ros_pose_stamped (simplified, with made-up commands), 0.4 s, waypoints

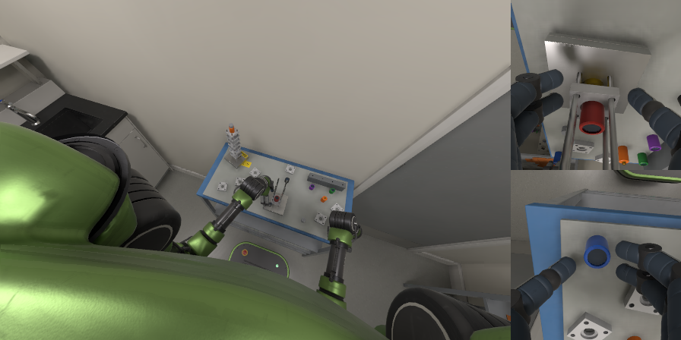R 348 -297 56, 0 0 -100, -18 98 0, 35, tips 0 -27 145, 12 26 146, -12 25 147. L 412 59 82, 1 -31 -95, 100 4 0, 58, tips 0 38 145, 12 -37 147, -12 -37 146. Base. Camera 94 22 910, 46 17 -87, 34 -94 0
right_pose: {position: {x: 0.3483, y: -0.2966, z: 0.0559}, orientation: {x: -0.088, y: 0.996, z: -0.001, w: 0.001}}
right_gripper: {position: 0.0353}
right_thumb: {thumb_x: 0.0000, thumb_y: -0.0268, thumb_z: 0.1454}
right_index: {index_x: 0.0115, index_y: 0.0257, index_z: 0.1463}
right_middle: {middle_x: -0.0115, middle_y: 0.0255, middle_z: 0.1467}
left_pose: {position: {x: 0.4116, y: 0.0587, z: 0.0816}, orientation: {x: 0.683, y: 0.713, z: -0.109, w: 0.113}}
left_gripper: {position: 0.0577}
left_thumb: {thumb_x: 0.0000, thumb_y: 0.0379, thumb_z: 0.1452}
left_index: {index_x: 0.0115, index_y: -0.0368, index_z: 0.1466}
left_middle: {middle_x: -0.0115, middle_y: -0.0370, middle_z: 0.1464}
base: {forward: 0.0000, left: 0.0000, turn_left: 0.000}

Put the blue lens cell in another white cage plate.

right_pose: {position: {x: 0.3461, y: -0.2967, z: 0.0331}, orientation: {x: -0.089, y: 0.996, z: -0.001, w: 0.003}}
right_gripper: {position: 0.0354}
right_thumb: {thumb_x: 0.0000, thumb_y: -0.0271, thumb_z: 0.1453}
right_middle: {middle_x: -0.0115, middle_y: 0.0256, middle_z: 0.1467}
left_pose: {position: {x: 0.4311, y: 0.1318, z: 0.1076}, orientation: {x: 0.614, y: 0.774, z: -0.099, w: 0.121}}
left_gripper: {position: 0.0581}
left_thumb: {thumb_x: 0.0000, thumb_y: 0.0373, thumb_z: 0.1452}
left_index: {index_x: 0.0115, index_y: -0.0369, index_z: 0.1466}
left_middle: {middle_x: -0.0115, middle_y: -0.0374, middle_z: 0.1464}
